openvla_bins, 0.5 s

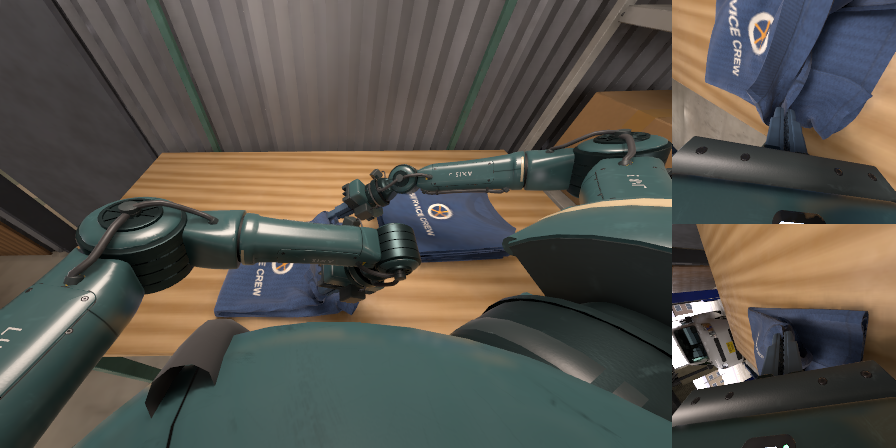R -7 -22 614, -77 36 53, 64 42 65, 3. L -21 136 474, -50 48 72, 86 26 43, 3. Base. Head -26 49. Camera 1322, 0 -66 -75

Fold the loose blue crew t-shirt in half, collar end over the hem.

129 130 129 128 128 128 0 130 130 130 128 128 128 14 128 128 128 128 128
